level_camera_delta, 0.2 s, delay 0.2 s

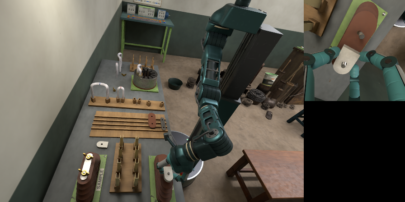R 169 570 273, -5 100 7, 100 4 8, 32, tips 0 -38 153, 15 9 153, -16 9 153. Base. Camera 699, 10 64 76, 99 -16 0

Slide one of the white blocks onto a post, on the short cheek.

R499503499500500500485t500506499i496498498m500500500 B500500500
